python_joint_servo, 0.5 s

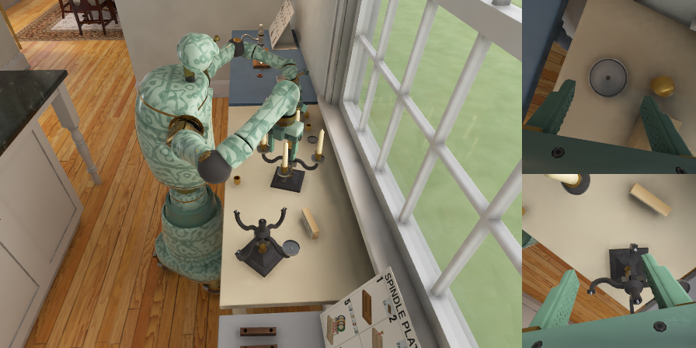R joints 141 64 -99 106 -122 145 -69, 414 -341 338, 0 0 -100, 83 -56 0, 69. L joints 111 60 -117 84 -112 66 -162, 599 441 72, 33 6 -94, 17 -99 0, 71. Torso joints 271. Base. Camera 296 -1188 1023, 4 74 -68, 100 -5 0
right.servo_j([2.463, 1.121, -1.733, 1.852, -2.135, 2.532, -1.201])
right.gripper.move(0.069)
left.servo_j([1.940, 1.052, -2.048, 1.458, -1.960, 1.151, -2.836])
left.gripper.move(0.071)
torso.move(0.271)
base.move(0.000, 0.000, 0.000)

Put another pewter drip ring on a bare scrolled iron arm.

right.servo_j([2.463, 1.121, -1.733, 1.851, -2.135, 2.532, -1.201])
left.servo_j([1.861, 1.007, -2.034, 1.376, -1.932, 1.081, -2.837])
